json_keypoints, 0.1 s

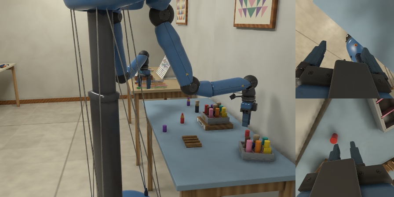R 487 -434 92, -1 0 -100, -95 -31 1, 29. L 424 375 162, 0 0 -100, 0 -100 0, 94. Base. Camera -768 -1193 625, 59 76 -27, 79 -62 -1
{"right": {"points": [487.9, -434.4, 211.6, 510.1, -426.7, 91.4, 463.3, -442.1, 91.8]}, "left": {"points": [423.8, 374.8, 282.4, 423.8, 317.9, 162.4, 423.7, 431.9, 162.5]}, "base": [0.0, 0.0, 0.000]}

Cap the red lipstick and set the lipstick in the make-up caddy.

{"right": {"points": [516.9, -427.9, 189.5, 546.1, -416.7, 69.5, 487.7, -438.3, 69.5]}, "left": {"points": [423.8, 375.3, 282.3, 423.8, 318.2, 162.3, 423.7, 432.2, 162.3]}, "base": [0.0, 0.1, 0.000]}
